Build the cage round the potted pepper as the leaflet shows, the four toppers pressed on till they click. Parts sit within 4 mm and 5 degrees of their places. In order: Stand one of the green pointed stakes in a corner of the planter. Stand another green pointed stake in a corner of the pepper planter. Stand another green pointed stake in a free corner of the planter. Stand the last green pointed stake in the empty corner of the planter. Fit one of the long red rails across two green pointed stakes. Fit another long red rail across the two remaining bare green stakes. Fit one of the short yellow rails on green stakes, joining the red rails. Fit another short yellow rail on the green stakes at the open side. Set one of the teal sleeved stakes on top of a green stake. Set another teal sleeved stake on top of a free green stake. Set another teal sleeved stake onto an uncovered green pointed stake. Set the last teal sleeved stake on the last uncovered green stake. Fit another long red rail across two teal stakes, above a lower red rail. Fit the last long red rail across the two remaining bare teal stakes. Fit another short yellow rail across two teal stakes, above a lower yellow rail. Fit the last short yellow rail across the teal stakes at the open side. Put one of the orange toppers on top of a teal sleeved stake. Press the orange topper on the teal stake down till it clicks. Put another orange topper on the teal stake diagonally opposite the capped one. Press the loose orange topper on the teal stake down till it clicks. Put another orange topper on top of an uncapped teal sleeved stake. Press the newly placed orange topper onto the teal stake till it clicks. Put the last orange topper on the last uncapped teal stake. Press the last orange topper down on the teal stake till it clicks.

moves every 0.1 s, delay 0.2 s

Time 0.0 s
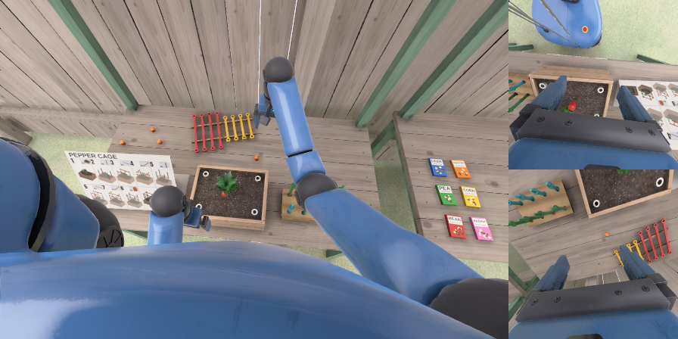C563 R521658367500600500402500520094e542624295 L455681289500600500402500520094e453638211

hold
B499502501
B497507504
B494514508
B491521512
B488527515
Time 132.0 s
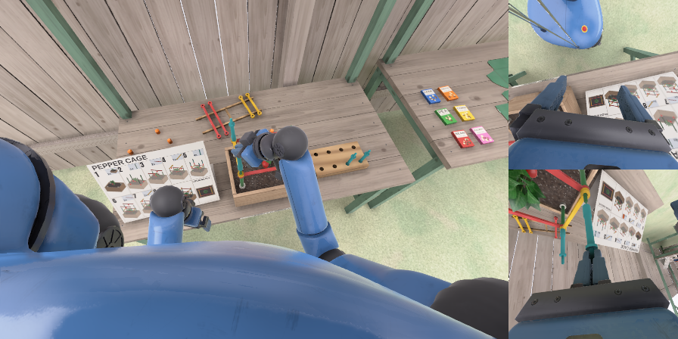C563 R491644336444574537445501416007e551647254 L455681289500600500402500520094e452638211

hold
R499501500499500500500
R499503500
R500506500499500500500
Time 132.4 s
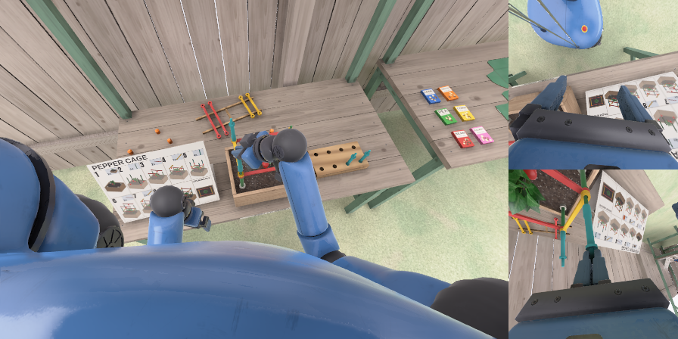C563 R492645336444574537445500417007e551647254 L455681289500600500402500520094e453638211

R500510500
R500512500
R500512499
R500509499
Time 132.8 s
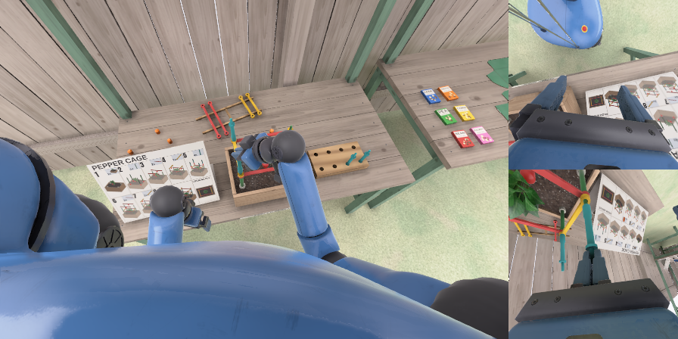C563 R491649336444575536445499416007e551647253 L455681289500600500402500520094e453638211

R500506500
R500503500
R500501500
hold
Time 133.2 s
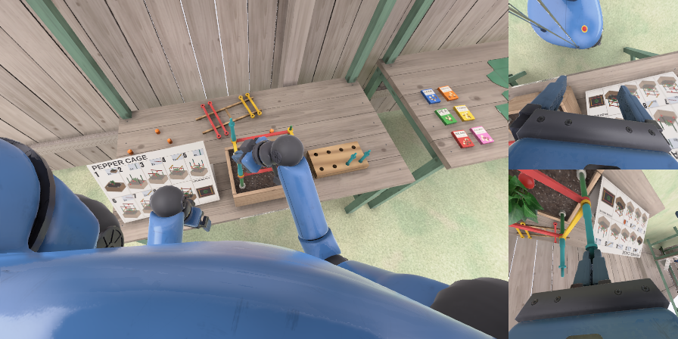C563 R491653336444575536445499416007e552648251 L455681289500600500402500520094e452638211

hold
R500500500500500500517
hold
hold
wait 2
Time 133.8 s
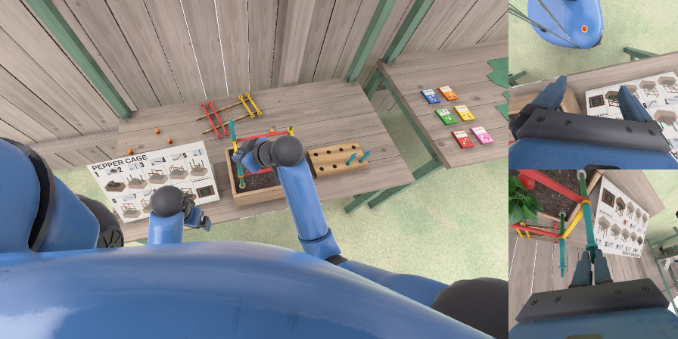C563 R491653336444575536445499416018e552648251 L455681289500600500402500520094e453638211

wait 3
R500487500
R501474500
R503465501500501500500
R508464502500502499500
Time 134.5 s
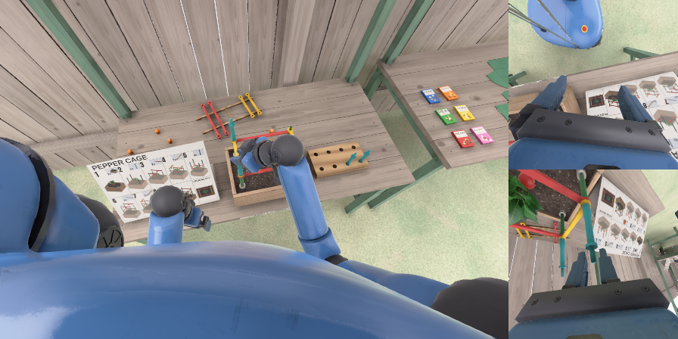C563 R491651336444575536445499416024e552648252 L455681289500600500402500520094e452638211

R517473506499504499500
R526486509499507499500
R536501512499510499500
R543514514499512498500
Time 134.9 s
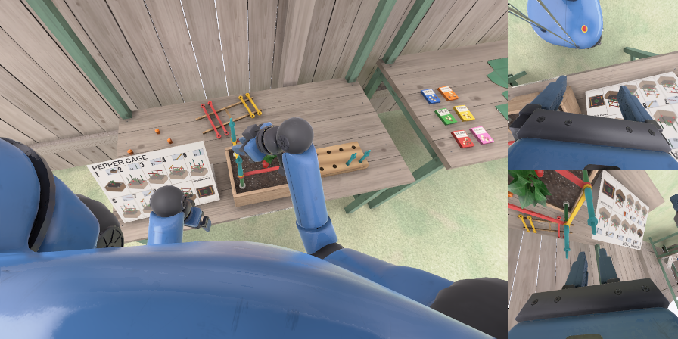C563 R495637337446575538442499419024e550645259 L455681289500600500402500520094e453638211

R546519515499512498500
R547521515498513498503
R548521515498513498500
R548521515498513498500
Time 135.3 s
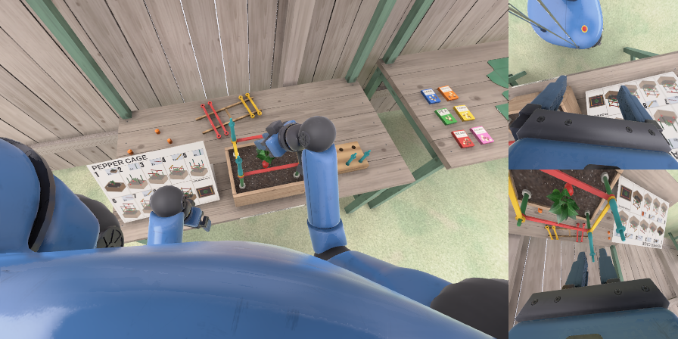C563 R513641343455577545429500429024e554647257 L455681289500600500402500520094e452638211

R547521515498513498500
R547522514498513498500
R547521514498513498500
R548520514498513498500
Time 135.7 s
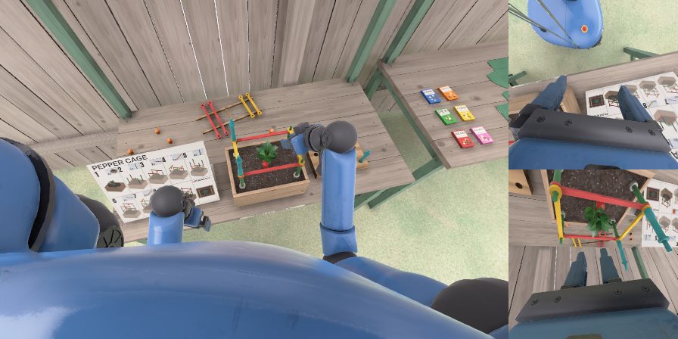C563 R535650349466580550417499445027e559648254 L455681289500600500402500520094e453638211

R548520514498513499500
R547520515498513499503
R547520514498513498500
R547521514498514498500
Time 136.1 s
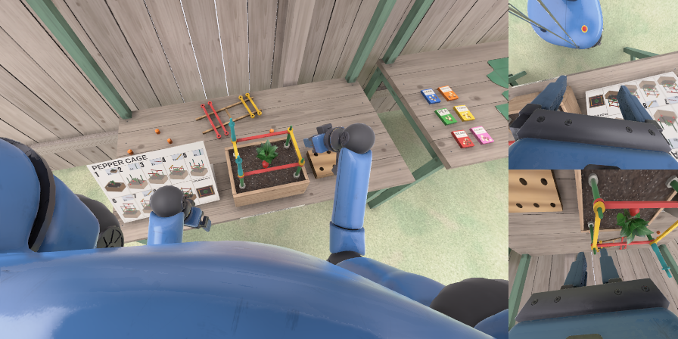C563 R556660355477582553408499462027e562648254 L455681289500600500402500520094e453638211

R547521514498514499500
R547520514498513499500
R547520513498513499500
R547520513498513499500
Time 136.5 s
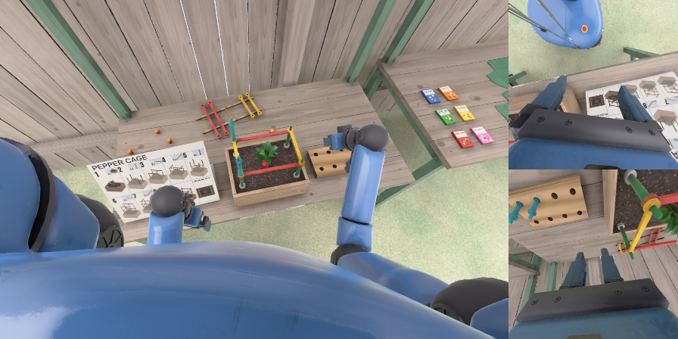C563 R577669362490584553402499482030e565647257 L455681289500600500402500520094e453638211

R547520514498513500500
R546521514498513500500
R543525512498512499500
R539530511498511499500
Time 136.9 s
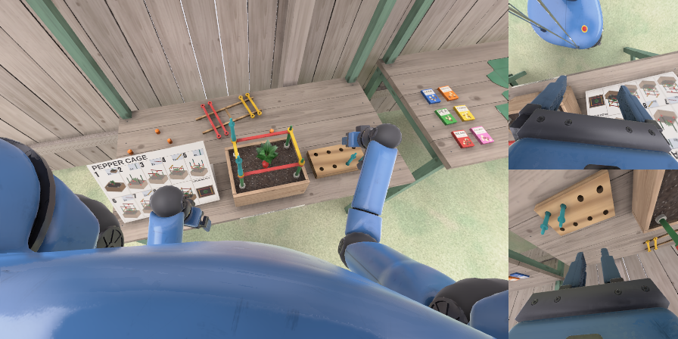C563 R598679367500586551400499501030e571644264 L455681289500600500402500520094e453638211

R528536508499508500500
R517539505499505500500
R507533502
R501522501
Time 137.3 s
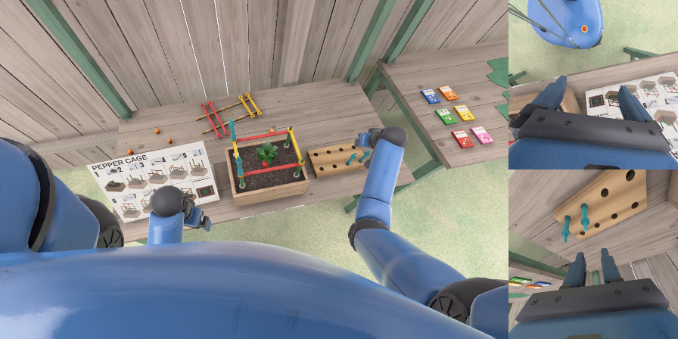C563 R615692372508587548401500517030e577640271 L455681289500600500402500520094e452638211

R499511500
hold
hold
hold
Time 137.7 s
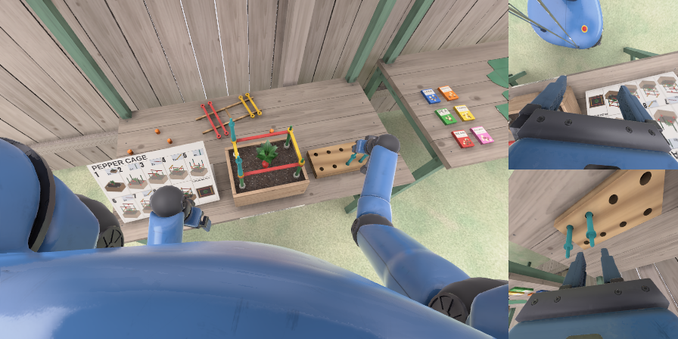C563 R617703372509588547402500519030e578639273 L455681289500600500402500520094e452638211

R499510501
R499520501501501500470
R499522500
R500518500
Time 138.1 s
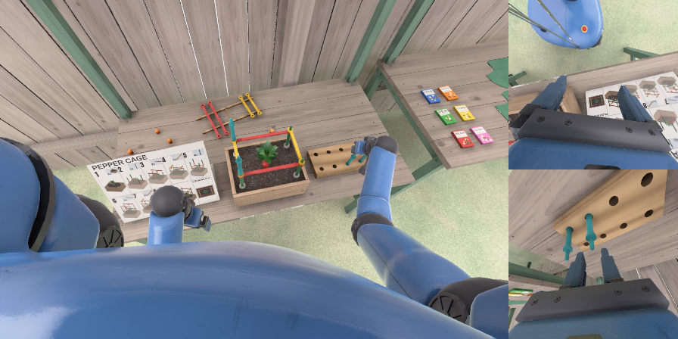C563 R617706372509588547402500519030e578639274 L455681289500600500402500520094e453638211

R500510500
hold
hold
hold
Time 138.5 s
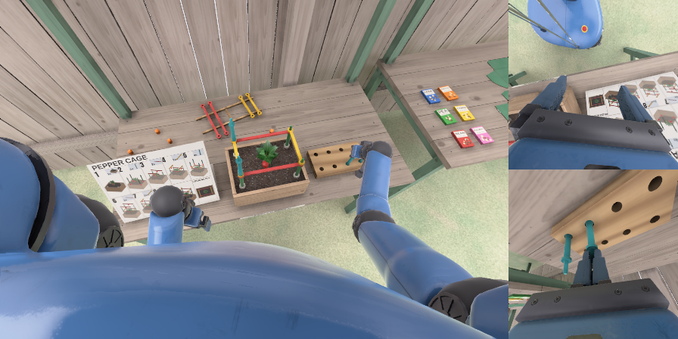C563 R617712373509587548402500519007e579638275 L455681289500600500402500520094e453638211

hold
R500489499
R499475499
R498461501
R495453501500499500500
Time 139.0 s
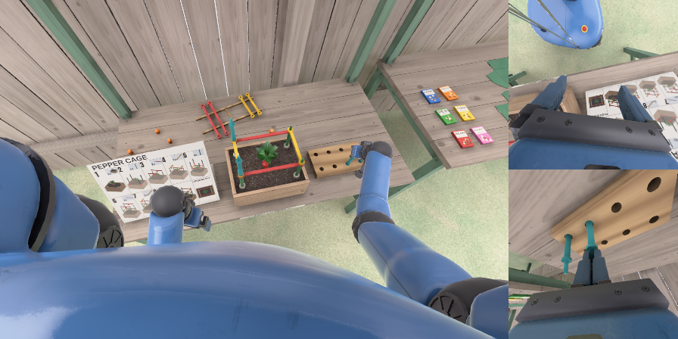C563 R616710372509587548402500519007e578638274 L455681289500600500402500520094e452638211

R487451502500498500500
R478455503500497500500
R468461505500495500500
R461465507500494500500
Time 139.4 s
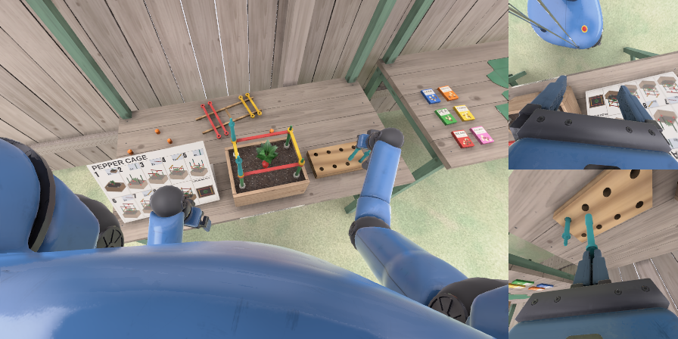C563 R614691373509587548402500518007e576640272 L455681289500600500402500520094e452638211

R458469507500493500500
R457471507500493500500
R456471507500493501500
R456470507500493501500
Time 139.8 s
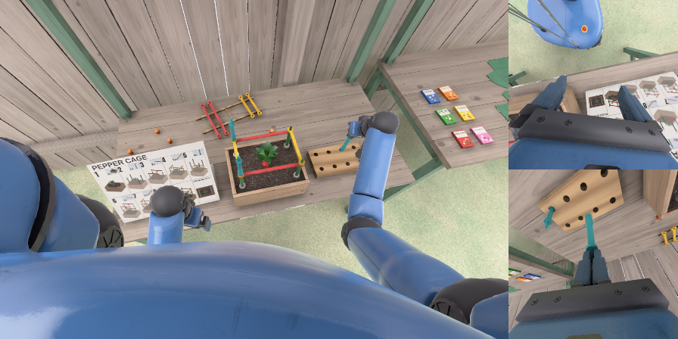C563 R598675375505587549400501510007e571641272 L455681289500600500402500520094e452638211

R456470507500493500500
R457471507500493500500
R457472507500493500500
R457471507500493500500
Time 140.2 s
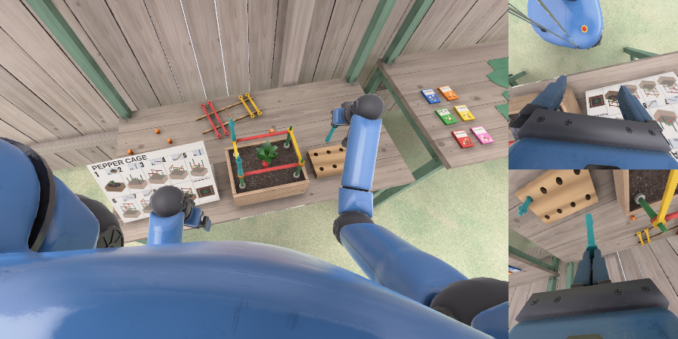C563 R578662379500587549400500499007e566639276 L455681289500600500402500520094e452638211

R457471506500494500500
R457471506500494501500
R460473506500494501500
R466478505500494500500
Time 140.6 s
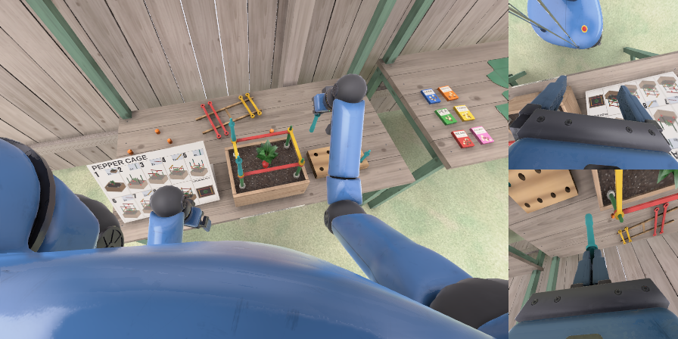C563 R559650382495587549401501489007e560636282 L455681289500600500402500520094e452638211

R474490503500495500500
R483502502
R492511501500499500500
R498515501
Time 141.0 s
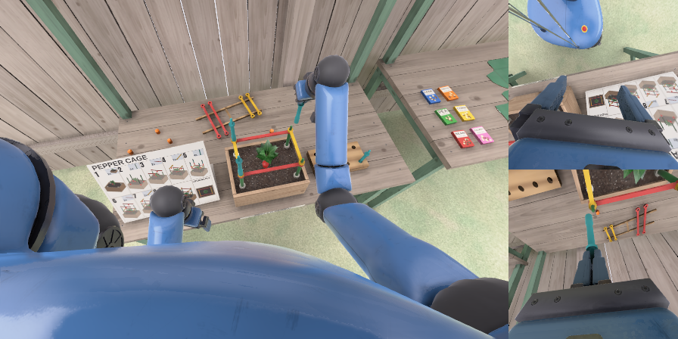C563 R544641384491587548402500481007e555632288 L455681289500600500402500520094e453638211

R500511500
hold
hold
hold
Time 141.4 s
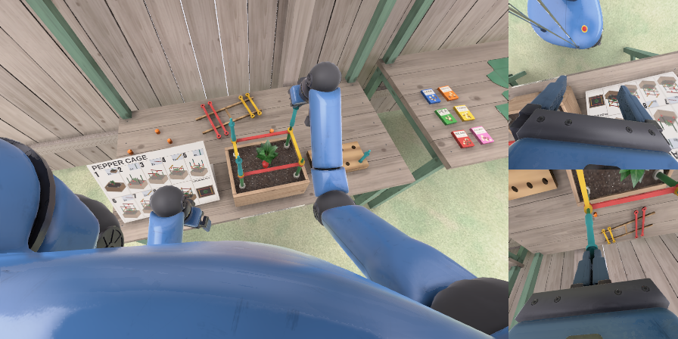C563 R542646384491587548402500480007e554633287 L455681289500600500402500520094e452638211

hold
hold
hold
R501499500
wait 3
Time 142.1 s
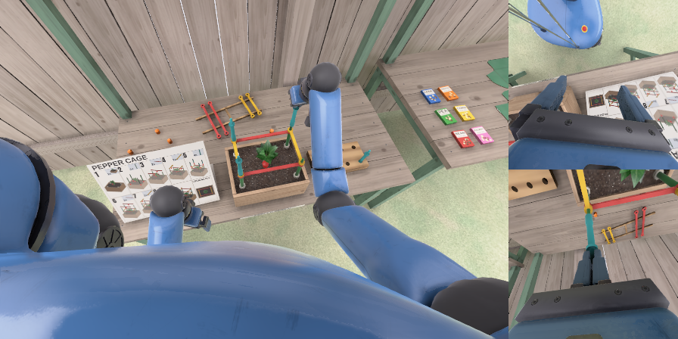C563 R542646384491587548402500480007e554633286 L455681289500600500402500520094e452638211

R499501500
R498504500
R499508500
R500510500
R500511500499500501500
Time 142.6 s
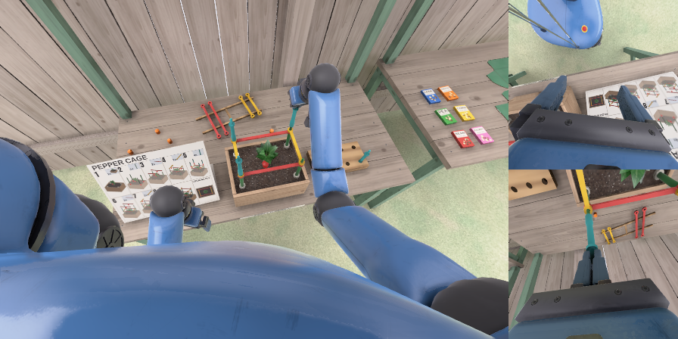C563 R541647384491587548402500480007e554633286 L455681289500600500402500520094e453638211

R500512500
R500510500
R500507500
hold
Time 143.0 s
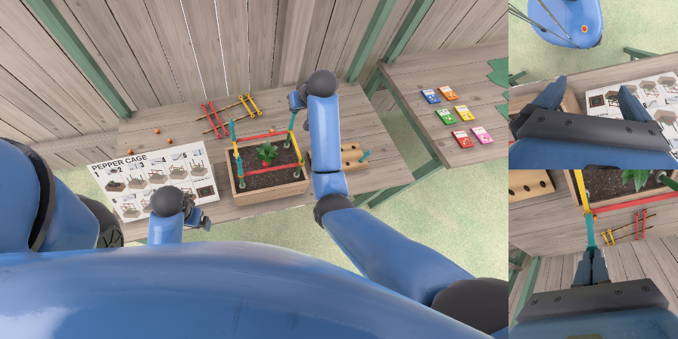C563 R541652385490588547402499480007e555634285 L455681289500600500402500520094e452638211

hold
R500500500500500500517
hold
hold
hold
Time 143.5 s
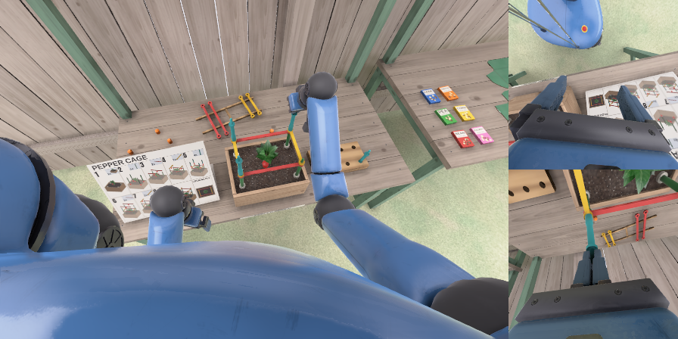C563 R541653385490588547402499480007e555634284 L455681289500600500402500520094e453638211

hold
hold
hold
hold
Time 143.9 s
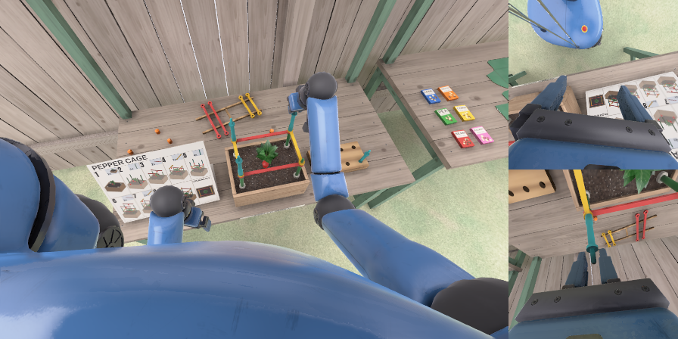C563 R541653385490588547402499480024e555634284 L455681289500600500402500520094e453638211

R500487500
R501473500
R504465499
R508465499500502500500
R516475499501504500500
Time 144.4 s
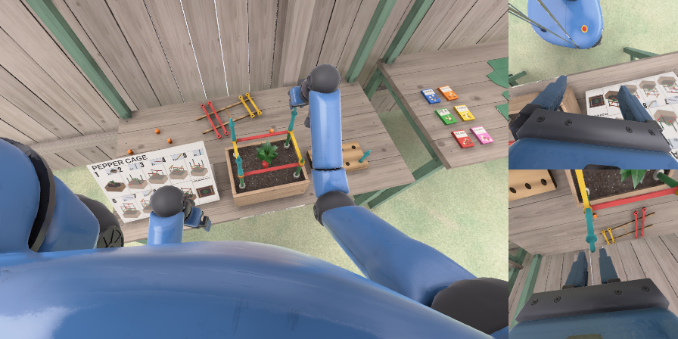C563 R542646385490587547402499480024e554633286 L455681289500600500402500520094e452638211

R525490498502506500500
R535508497502509500500
R543520497503511500503
R546526497503511500500
